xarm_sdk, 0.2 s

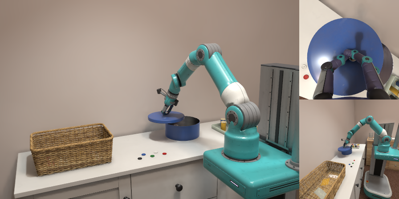R 143 -531 151, 12 -50 -86, -81 -55 21, 0, tips 0 -6 120, 10 -5 118, -10 20 123. Camera 770 859 593, -35 -91 -23, -93 37 -3
arm.set_servo_cartesian([142.8, -531.3, 151.1, 166.4, -28.0, -49.6])
arm.set_gripper_position(0)
arm.move_thumb(0.0, -6.1, 120.1)
arm.move_index(9.7, -4.6, 118.1)
arm.move_middle(-9.7, 20.2, 123.1)

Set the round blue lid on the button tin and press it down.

arm.set_servo_cartesian([123.3, -533.5, 151.0, 166.4, -28.0, -51.6])
arm.move_thumb(0.0, 15.2, 106.4)
arm.move_index(9.7, -14.5, 111.4)
arm.move_middle(-9.7, -6.8, 111.1)
